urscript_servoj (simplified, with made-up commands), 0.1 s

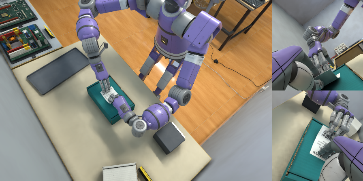R joints 92 47 -76 107 85 -60 -17, 469 -79 94, -2 -6 -100, 30 95 -6, 96, tips 15 -12 123, 21 106 124, 4 105 125, -13 107 121. L joints 62 21 -22 64 114 -89 -84, 508 52 106, -10 -73 -67, 9 67 -74, 0, tips 15 -41 124, 21 -51 125, 3 -53 126, -12 -50 121. Torso joints 454. Base. Camera 799 361 960, -42 -27 -87, -68 73 10
right: servoj([1.6039, 0.8157, -1.3257, 1.8612, 1.4787, -1.0473, -0.2981])
right: rq_move(0)
right: set_thumb([0.015, -0.012, 0.123])
right: set_index([0.021, 0.106, 0.124])
right: set_middle([0.004, 0.105, 0.125])
right: set_ring([-0.013, 0.107, 0.121])
left: servoj([1.0840, 0.3648, -0.3872, 1.1089, 1.9951, -1.5551, -1.4682])
left: rq_move(255)
left: set_thumb([0.015, -0.041, 0.124])
left: set_index([0.021, -0.051, 0.125])
left: set_middle([0.003, -0.053, 0.126])
left: set_ring([-0.012, -0.050, 0.121])
set_torso([0.454])
set_base([0.000, 0.000, 0.0000])

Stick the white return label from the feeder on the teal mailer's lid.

right: servoj([1.6024, 0.8135, -1.3293, 1.8580, 1.4762, -1.0510, -0.2981])
right: set_thumb([0.015, -0.011, 0.123])
right: set_middle([0.004, 0.106, 0.126])
left: servoj([1.0862, 0.3649, -0.3877, 1.1079, 1.9946, -1.5555, -1.4671])
left: rq_move(254)
left: set_thumb([0.017, -0.052, 0.119])
left: set_index([0.020, -0.043, 0.122])
left: set_middle([0.004, -0.049, 0.124])
left: set_ring([-0.012, -0.049, 0.121])
set_base([0.000, 0.000, 0.0001])
